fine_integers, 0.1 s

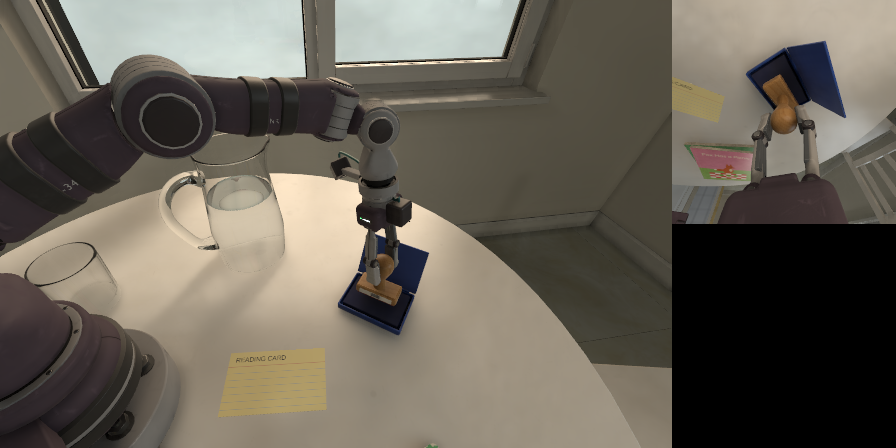R 324 -179 90, -2 -17 -98, 99 -11 0, 29. Camera 68 -290 395, 61 45 -65, 60 -80 0
32387,-17941,8997,22489,20177,-2024,2924

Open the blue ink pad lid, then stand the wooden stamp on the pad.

32384,-17939,7929,22483,20184,-2023,1947
